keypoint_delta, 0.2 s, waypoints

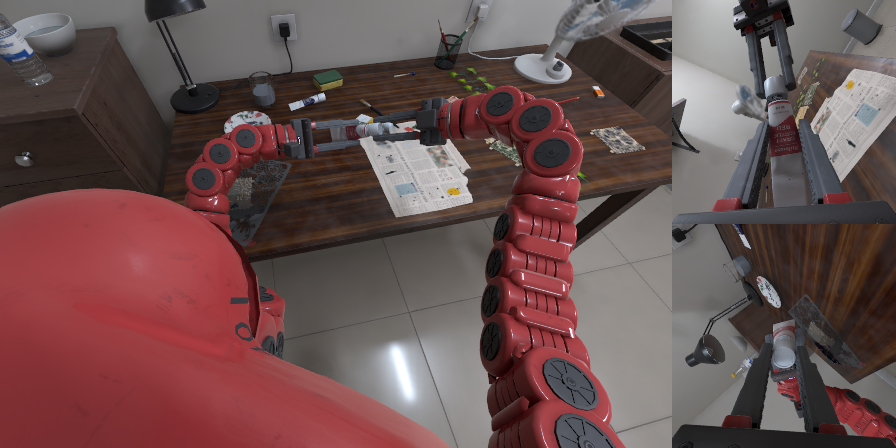R 93 401 523, -79 44 42, -1 68 -73, 25. L 40 427 545, 96 7 26, 8 85 -52, 32. Camera 614, 0 82 57, 100 0 0

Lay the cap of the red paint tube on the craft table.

R513494494500503495500497502 L500500500500495502501502497
